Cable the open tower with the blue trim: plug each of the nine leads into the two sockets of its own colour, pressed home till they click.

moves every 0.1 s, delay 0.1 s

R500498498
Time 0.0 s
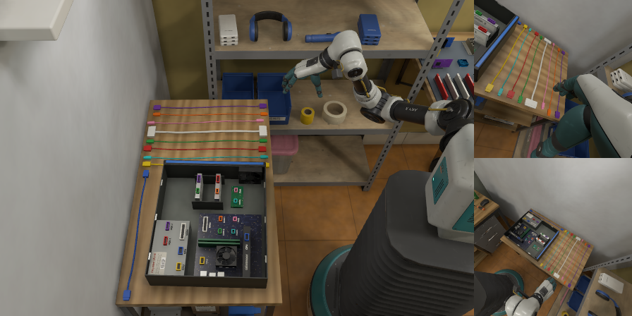C554 R556738499500600500402500519096t515488623i521606624m504606625r487607622l472604602e624755500

Rm500498500
Ri498500500m500481499r500489501l500498501
R501498499i496500500m500456485r500458494l502476507
Ri495500500m502446462r502437467l506446496
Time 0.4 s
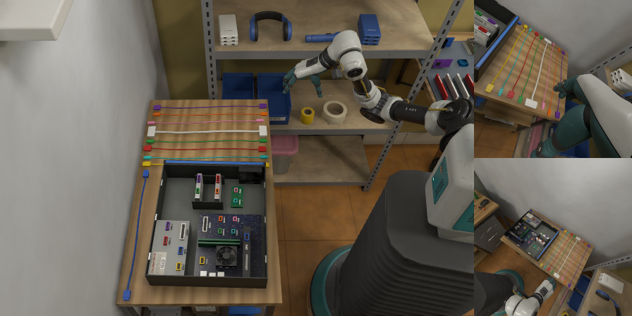C554 R556738499500600500402500518096t515488623i520606624m504593625r487598622l472602604e624756499

Rm502460457r503451448l507440468
Ri498500500m502484470l505463455
Rl501490466
Rm500499494l500500486
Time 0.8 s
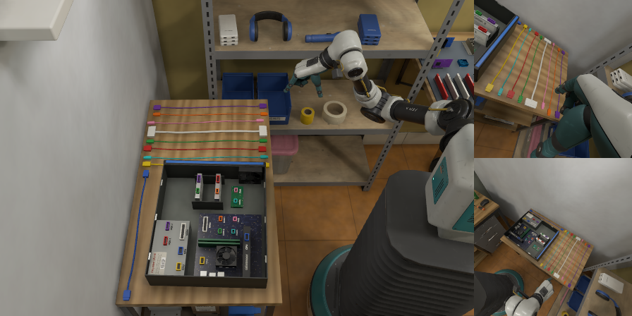C554 R556738500500600500402500519071t515488623i516605624m506544580r490540572l479537570e624755500

Rm500500496r500500498l500502495
Rm500500497r500501496l500501497 B500498503
B501493510
Rr500500498 B503486520
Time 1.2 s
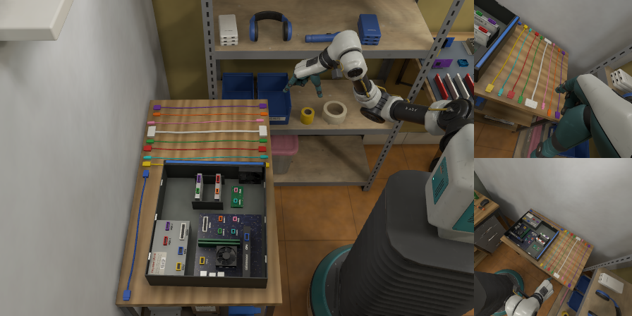C554 R555738499500600500402500518072t515488623i515606624m506544575r490540568l478539561e624755500

Rr500500499 B505478530
B506472540
B508465549
B510459557
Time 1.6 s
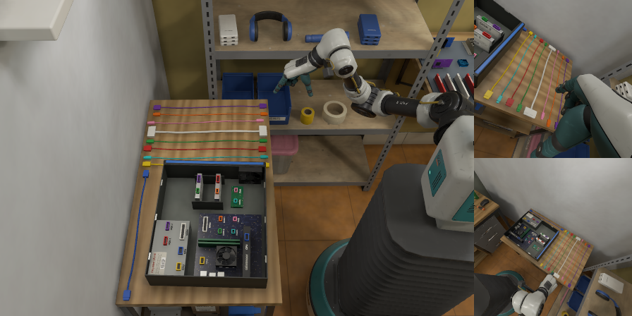C554 R546738499500600500400500509072t515488623i515606624m506544575r490540566l478539560e616755506

B512454565
B513450571
B513447576
B514445580
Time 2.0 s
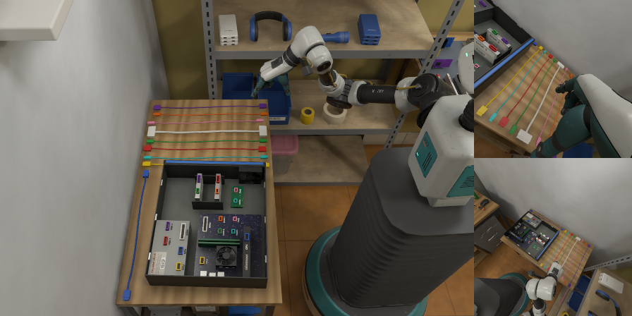C554 R526738497500600500401500490072t515488623i515606624m506544575r490540566l478539560e595755516

B515443583
B516441584
B516440585
B516442583
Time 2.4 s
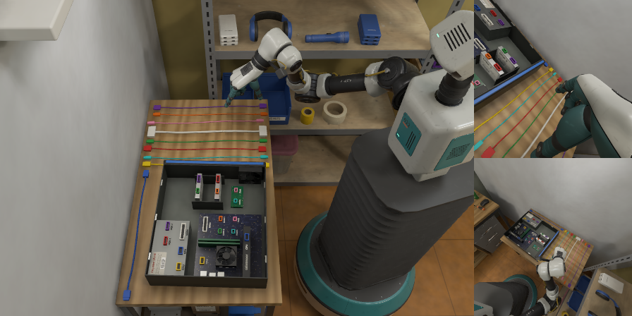C554 R503738487500600500406500466072t515488623i515606624m506544575r490540566l478539560e565755522

B515443581
B514447576
B513450572
B512453568
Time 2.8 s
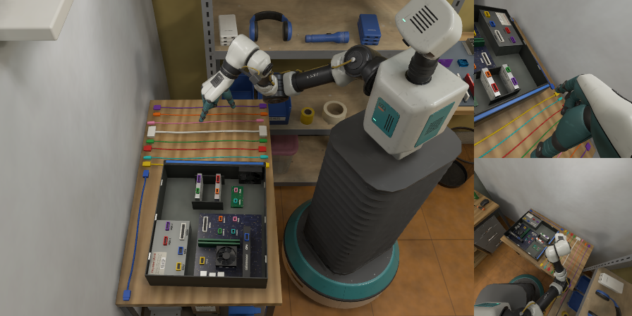C554 R483738474500600500416500446072t515488623i515606624m506544575r490540566l478539560e536756521

B510458560
B508464551
B507470543
B505476534
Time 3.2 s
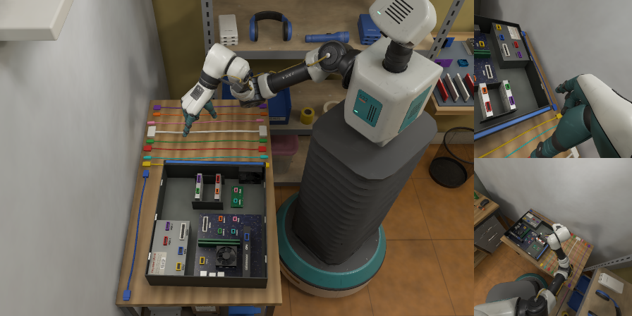C554 R470738461500600500426500432072t515488623i515606624m506544575r490540566l478539560e514756516

B504483524
B502491513
hold
hold
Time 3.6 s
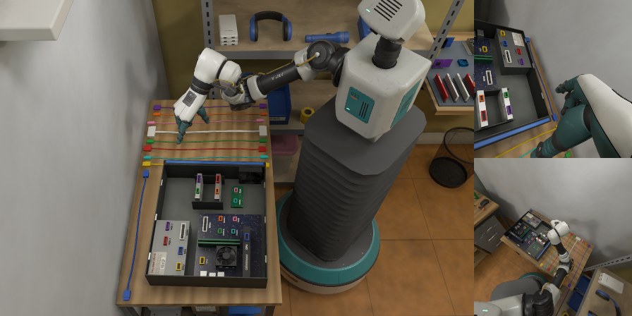C554 R467738456500600500431500428072t515488623i515606624m506544575r490540566l478539560e504756512

hold
hold
hold
hold
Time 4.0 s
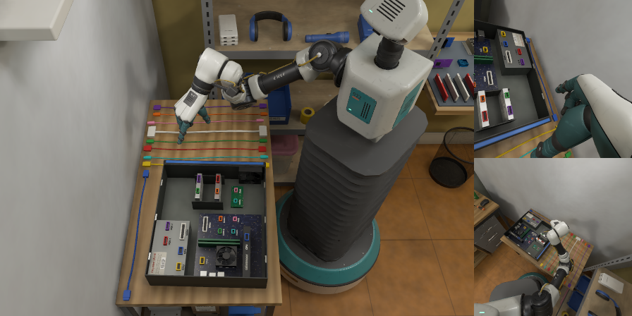C554 R467738456500600500431500428072t515488623i515606624m506544575r490540566l478539560e504755513

hold
hold
hold
R502493500e500494504
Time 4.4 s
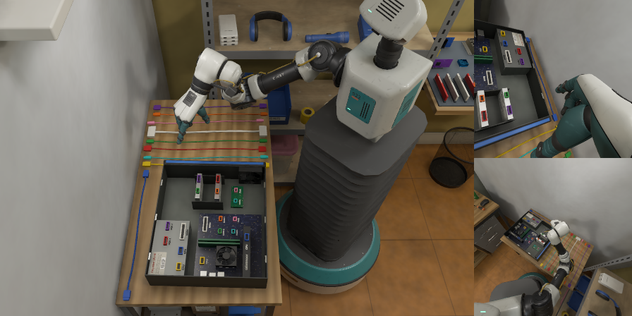C554 R467738456500600500431500428072t515488623i515606624m506544575r490540566l478539560e504755513

R501486500e501487503
R501480500e502482503
R502483500e503484503
Re503492503
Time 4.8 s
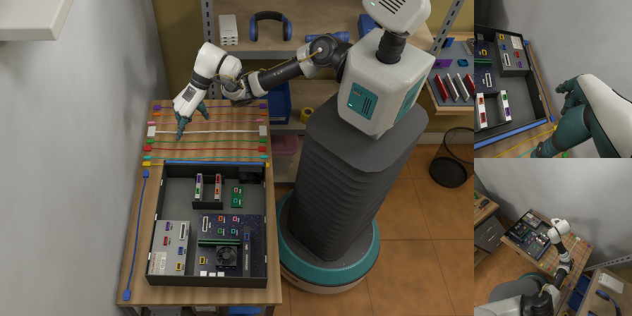C554 R467733456500600500431500428072t515488623i515606624m506544575r490540566l478539560e505751513

hold
hold
hold
R501497499
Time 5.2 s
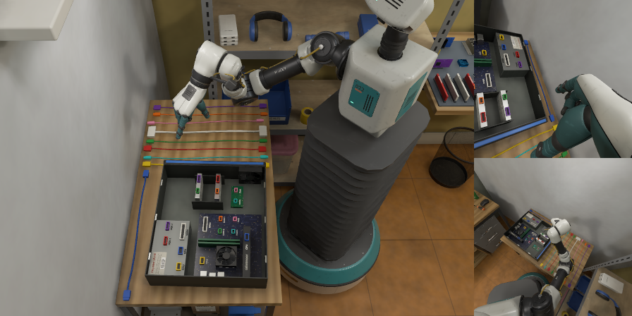C554 R467732456500600500431500428072t515488623i515606624m506544575r490540566l478539560e506749513

hold
R500500496500495500500
R497504491500489501500
R494508485499483501500
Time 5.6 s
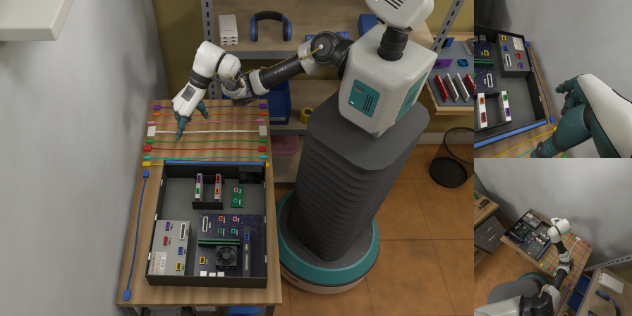C554 R466733455500600500434500425072t515488623i515606624m506544575r490540566l478539560e505749512

R492512480498477502500
R490513477496473503500
R488514475494471504500
R487514474491471505500
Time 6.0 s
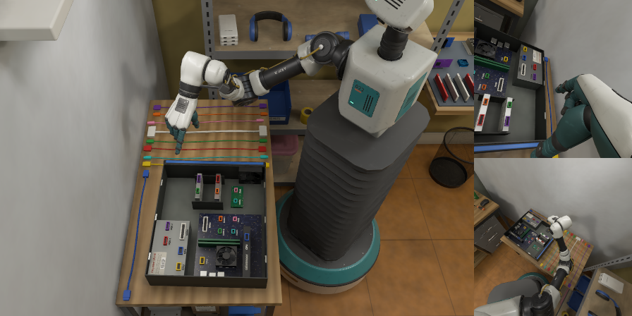C554 R462738447498600496462496408072t515488623i515606624m506544575r490540566l478539560e506750512

R487515473487472507500
R486514474484475508500
R484512475482477510500
R482510476480481511500
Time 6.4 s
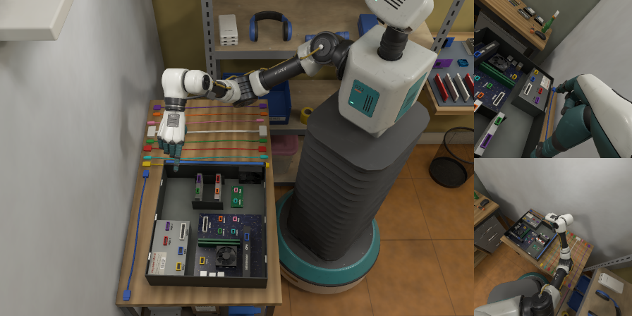C554 R456745435494597476501476403072t515488623i515606624m506544575r490540566l478539560e506750511

R480509477479485512500
R478508481479490513500
R477506484480494513500
R480504490483498511500
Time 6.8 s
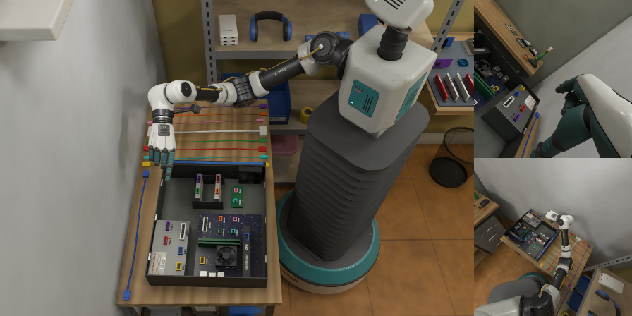C554 R447748425486584448525452416072t515488623i515606624m506544575r490540566l478539560e506750510

R485502493487500508500
R492501497493501505500
hold
hold
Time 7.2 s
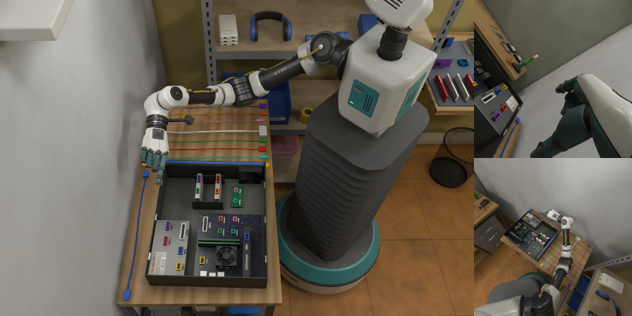C554 R440750422479573435530442424072t515488623i515606624m506544575r490540566l478539560e506750511

hold
R501498500
hold
R500501502501500501500t500509502i500491502
R497508509503503502500t500512501i500489501
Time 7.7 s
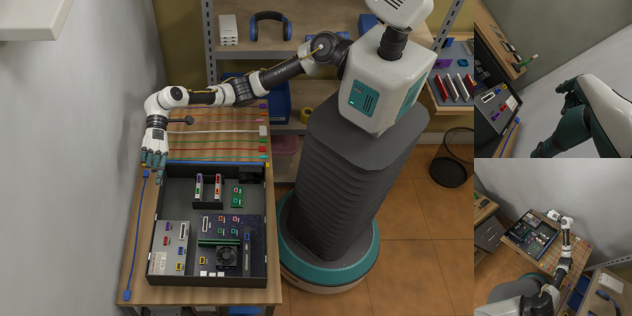C554 R440750422479573436530442424072t515488623i515606624m506544575r490540566l478539560e506750511

R491517518507506502500t500513501i500486501
R485526529511510504500t500511500i500488500
R481532537514512505500t500511500i500488500
R479535545516513507500t500511500i500488500
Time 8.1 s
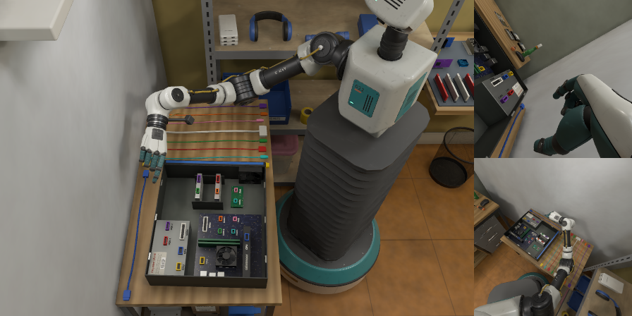C554 R436757429471578444526450417049t515503625i515589626m506544575r490540566l478539560e507751515

R479533550517514508500t500510500i500488500
R480531555519514510500t500510500i500488500
R482527555519513511500t500509500i500489500
R484526553518511512500t500509500i500495500
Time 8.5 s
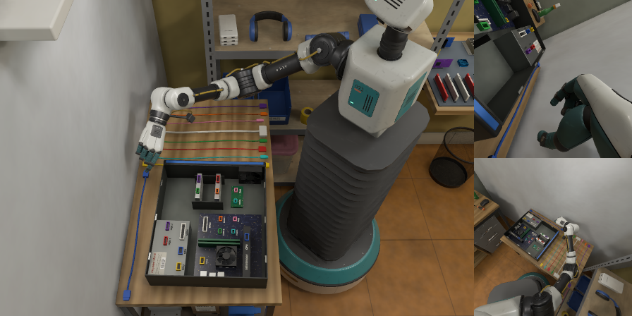C554 R426772450454584471513474404028t515516625i515574626m506544574r490540566l478539560e510752526

R488525543515509510500t500501499i500496499
R493525528510505507500t501516496i502482495m500500498r500500498l501500498
R498521513506503504500t500503500i500499500m500500499r500500499l501500500
R501511504t501517496i502487496m500500499r500500499l500500499
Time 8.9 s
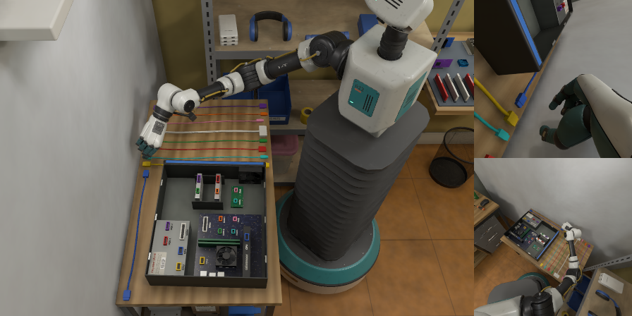C554 R419783469441580495503495400013t515525624i516563624m506544574r490540566l479539560e514754534

Rt499497501i498509502m500500501r500500501l500500501
R501498500
Rt499492502
hold
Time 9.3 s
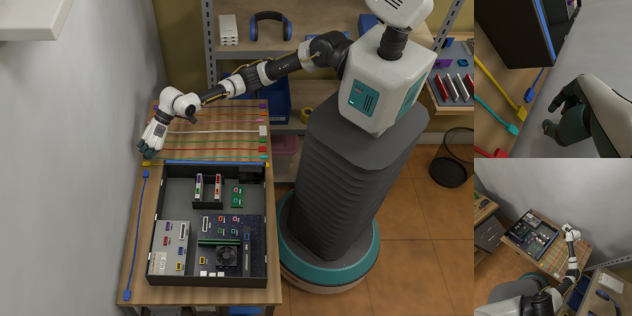C554 R419786470439579497501498400008t515530623i516564625m506544574r490540566l479539560e515755534

Ri500501500
hold
R503496499
hold
hold
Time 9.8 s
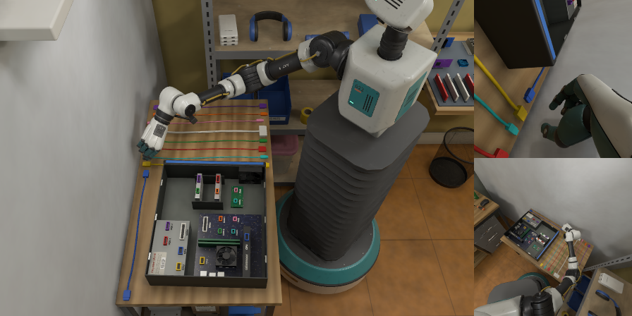C554 R419786470439580497501497400013t515527624i515567625m506544574r490540566l479539560e515755534

hold
R505504501t500504500i500496500
R508511501
R511519501t500504500i500496500
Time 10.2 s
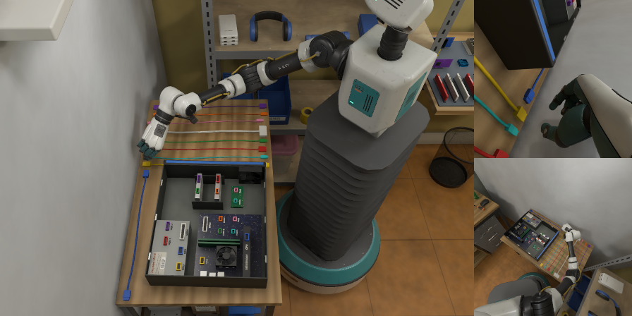C554 R420786470439580497501498400012t515527624i515566625m506544574r490540566l479539560e515755534

R512523501500500499500t500504500i500496500
R510522501t501504499i501495499l500500499
R506520500t502519494i503481493m500500498r500500498l500500498
R503515500t501505498i501494498m500500499r500500499l500500499
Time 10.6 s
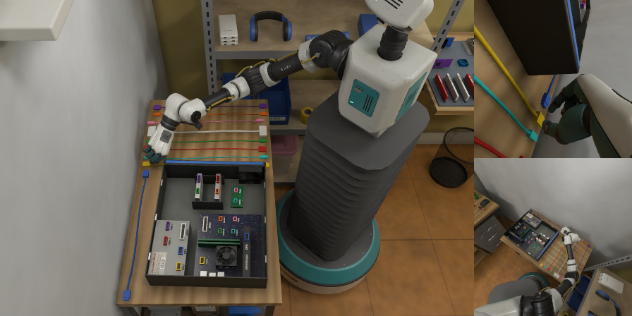C554 R424796470440580497501498400004t515533624i516560625m506544574r490540566l479539560e519758535

R502511499t501514495i502487495m500500498r500500498l500500498
R502504499t499494502i499507503m500500501r500500501l500500501
Rt499496502i499505502m500500499r500500499l500500499
R502499500t499493502i498509503m500500502r500500502l500500502
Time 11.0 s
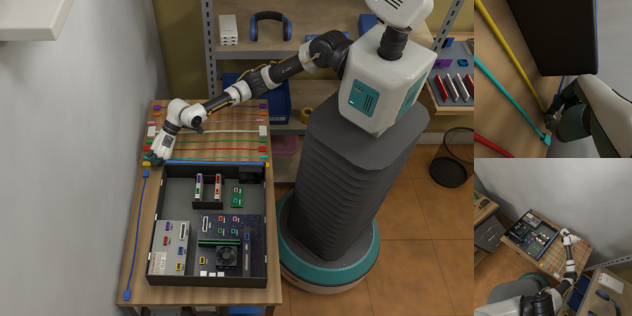C554 R424801470440580497501497400000t516540622i517552623m506544572r490540564l478539558e521760534

Ri499510503
Ri498510503
R500501499i498509502
R500502499500501501500t500494500i498515501
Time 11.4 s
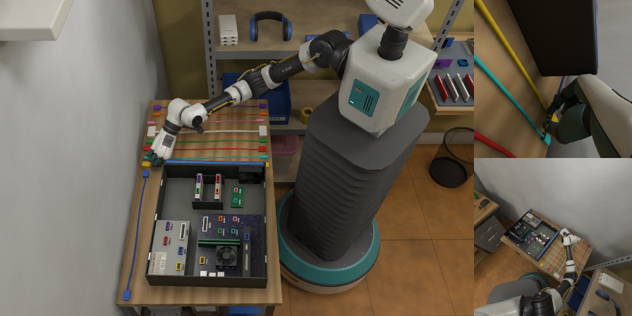C554 R424801471440580497501497400002t515533624i516557625m506544574r490540566l478539560e521760534

Rt500488500i498523500
R500501499i499524500
Ri500518500
hold
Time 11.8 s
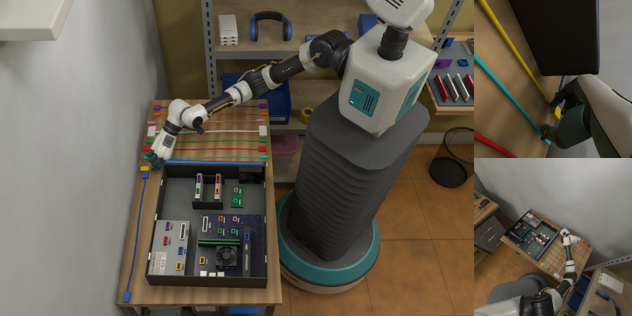C554 R424801470439579498501497400021t514524624i514575625m506544574r490540566l478539560e521761534

Ri501504500
Rt501499501i501501501
Ri501498501
Ri501496501
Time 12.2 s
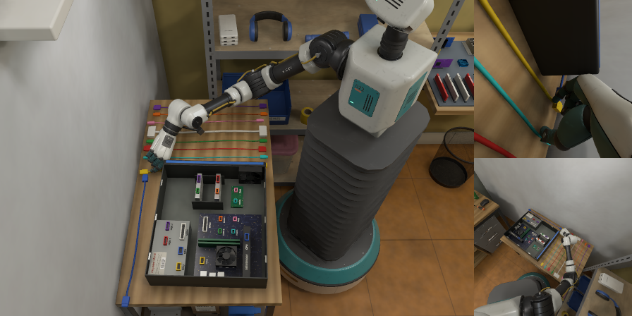C554 R424801470439579497500497400026t515521624i514582625m506544574r490540566l478539560e521761534

Ri501495500
Ri501494500
Ri501493500
Ri501492500
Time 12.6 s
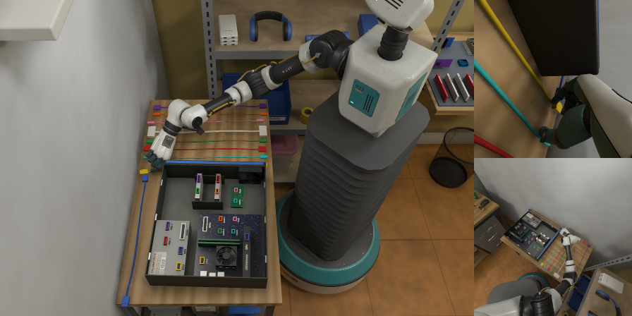C554 R424801470439579497501497400026t515521625i514579626m506544574r490540566l478539560e521761534

Ri501492500
Ri502492499
R501501502
R501501503i502494499
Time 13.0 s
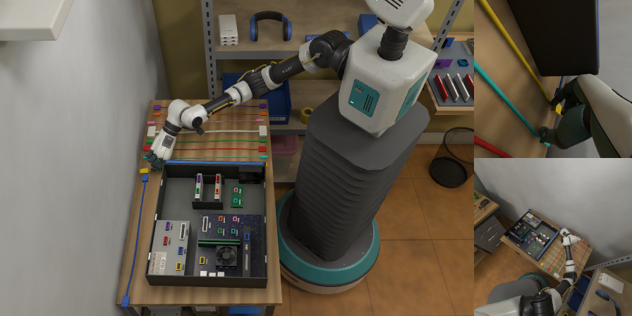C554 R424801470439579497501497400023t515521625i515574626m506544574r490540566l478539560e521761534

R497501503i501495500
R492501500t499504500i500494500
R489501498t500506499i500496500r500500499l501500499
R489501497t501522494i502483495m500500498r500500497l501500498
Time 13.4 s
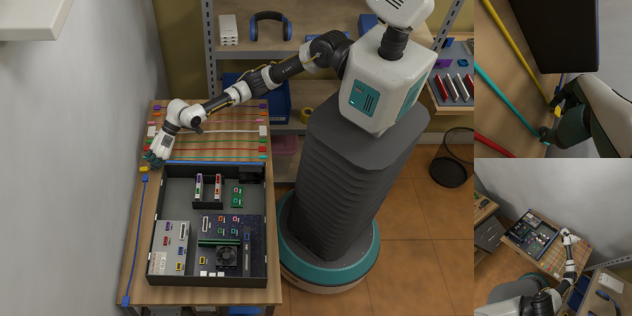C554 R422801470439579497501497400020t515522625i516570625m506544574r490540566l478539560e520760533

Rt503534487i504471488m500500497l501500497
R497500500t503526490i504476491m500500497r500500497
R500501501t499483505i495517505m500500502r500500502l500500502
Rt499478506i489523506r500500502l500500502
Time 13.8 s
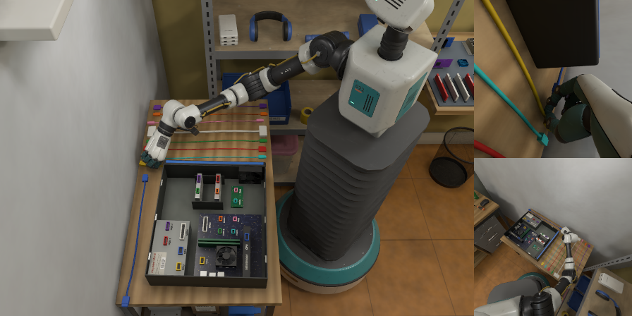C554 R419801469439579497501497400000t516544619i524551620m506544572r490540563l479539557e518760529

R501501501501500500500t500476506i491521505
Rt501479504i497504500r500500501
Rt503482503i501497500
Rt504483502i501496499
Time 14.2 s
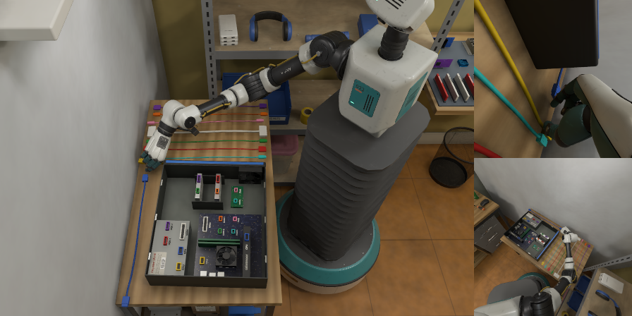C554 R419801469439579497501497400013t513530623i514573626m506544574r490540565l479539559e518760528

Rt504485502
Rt505486502
R500502503i500499500
R500501503
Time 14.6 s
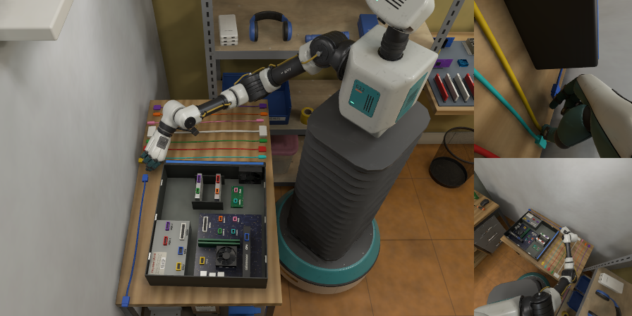C554 R419801469439579498501498400016t513525624i515569625m506544574r490540566l479539559e518760528

Rt504489501
R501501503t502502501i500495500
Rt501504500
R501500502t501504500i500495500
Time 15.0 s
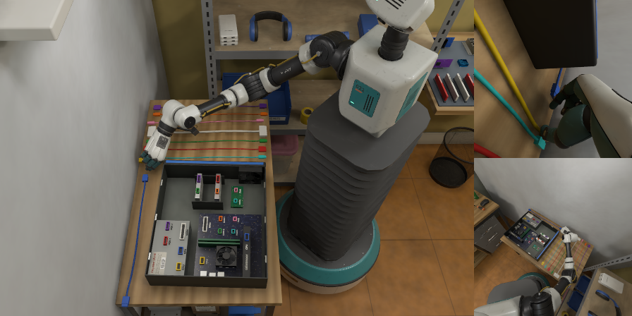C554 R419801469439579498501498400016t514525624i515567625m506544574r490540566l479539559e518760529

Rt501505500i500495500
Ri500495500
Rt501504500i500495500
R500499499t501506500i500495500
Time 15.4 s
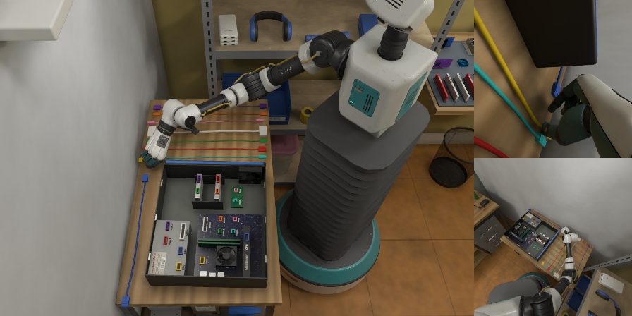C554 R419800470439580498500498400008t514529625i515561626m506544574r490540566l479539559e518760529

Rt501506500i500495500
Rt501507500i501494500
Rt501508499i501494499
Rt501508499i501494499
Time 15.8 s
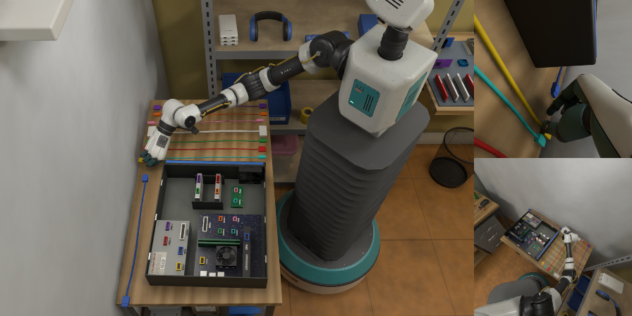C554 R419800470439580498500498400002t514533625i516555626m506544574r490540566l479539559e518760529

Rt501509499i501495499
Rt501504499
Rt501508498
Rt502517495i501490496m500500498r500500498l500500499
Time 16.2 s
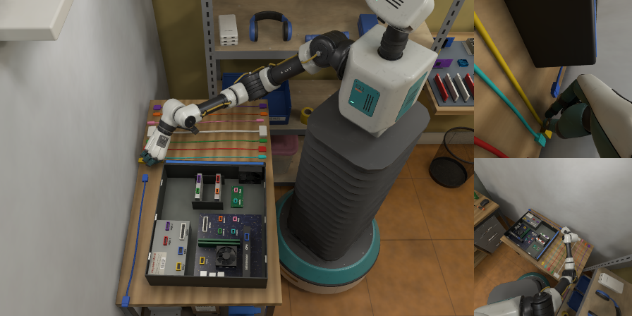C554 R419800470439580498500498400000t514535626i517549625m506544574r490540566l479539559e518760529

Rt503525491i503482491m500500497r500500497l500500497
Rt504529488i505477488m500500497
R501496499t504526489i504479489m500500498r500500498
R501488500t503515494i501492496m500499500r499500500l501500501
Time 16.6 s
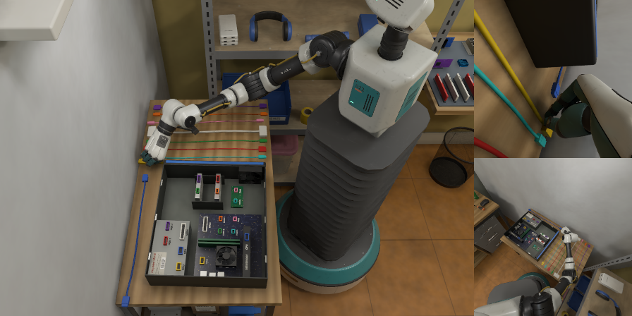C554 R419800470440580498500498400000t513538625i517547624m506544572r491540563l479539557e518760529

R501480500t503496499i499511501m500500502r500500502l500500502
R501475500t503486500i498522502m500500503r500500502
R502474500500499500500t502485501i498519501r500500502l500500502
R502474500
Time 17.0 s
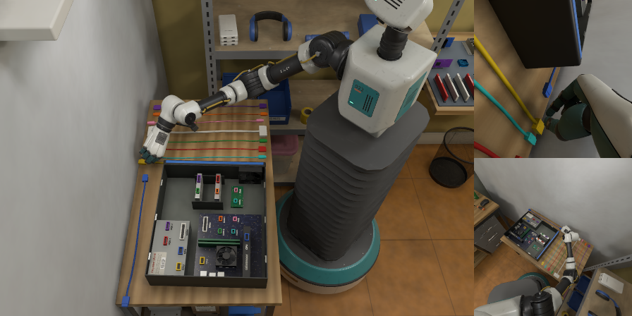C554 R419794470440580498501498400000t515535624i516557625m506543573r490540564l479539558e517758531

R502478500t500496500r500500501
R501486500
hold
hold
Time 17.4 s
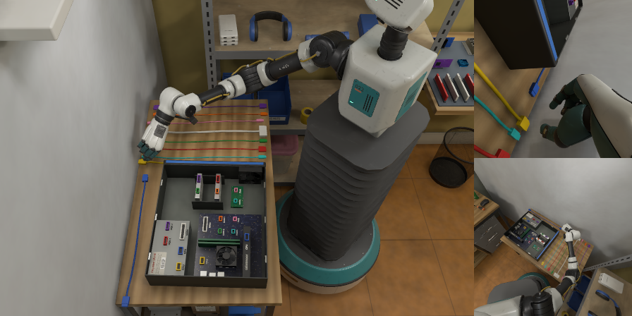C554 R419786470440580498501498400016t515525624i515569626m506544574r490540566l479539559e515755534

hold
R502498500
R502495500t500502500i500498500
R500485501499500500500
R499472502
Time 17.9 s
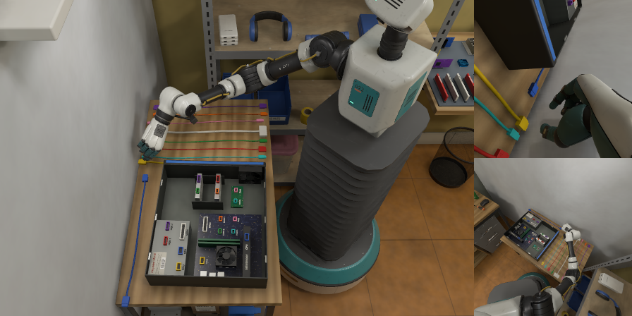C554 R419786470440580497501498400015t515526624i515568626m506544574r490540566l479539559e515755534

R499457502
R500446502
R500436501
R501432502
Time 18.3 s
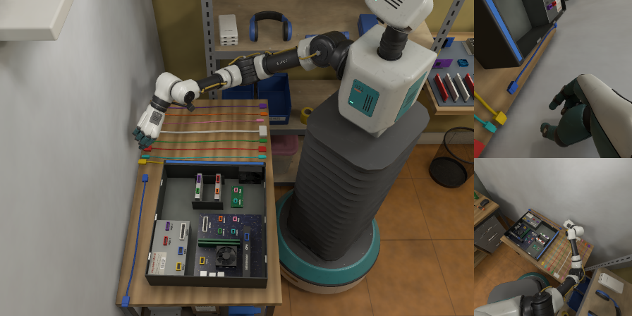C554 R418768471440580497501497400013t515527624i515567626m506544574r490540566l479539559e511749537

R501429502
R502431500
R506438493497499502500
R511454482496498504500
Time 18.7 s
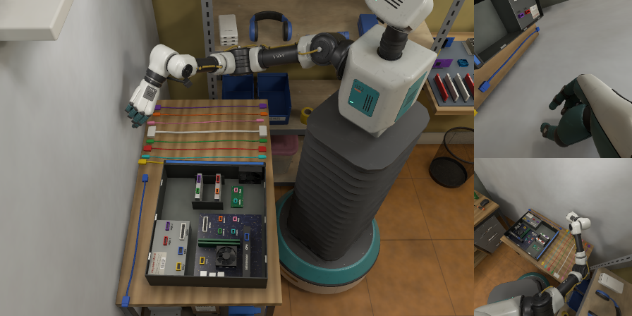C554 R419740471440580496502497400013t515527624i515567626m506544574r490540566l479539559e504738537

R519488467498497506500
R526519453501496507500
R532533449502497509500
R528534460502499509500
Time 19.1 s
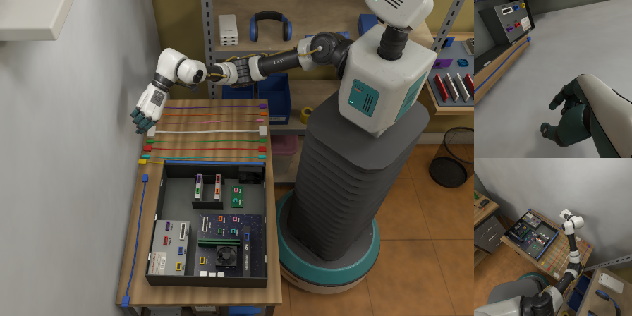C554 R427738456433574492507495400013t515527624i515567626m506544574r490540566l479539559e504743528

R507537491501502509500
R485540523500504508500
R472539544500505507500
R470537548500505507500
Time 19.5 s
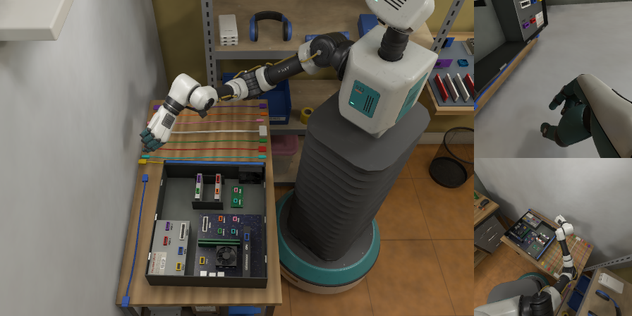C554 R426754455425566495504497400013t515527624i515567626m506544574r490540566l479539559e513756526

R474539545500504508500
R481543535500502507500
R491547519
R498548506
